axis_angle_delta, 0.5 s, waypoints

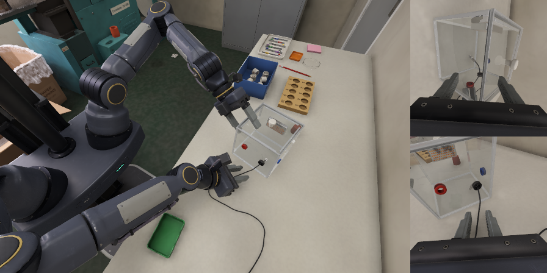R 558 242 40, 47 69 -55, 83 -56 1, 27. L 512 355 127, 76 -15 -63, 62 -12 78, 78. Camera 610 -50 596, -33 51 -79, 85 53 -1

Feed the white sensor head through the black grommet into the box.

right position: -0.6 -0.2 -1.7; rotation: 0.38 -0.16 -0.91 7.1; gripper: 2.3
left position: 0.1 0.0 -0.5; rotation: -0.04 1.00 -0.04 0.8; gripper: 7.5
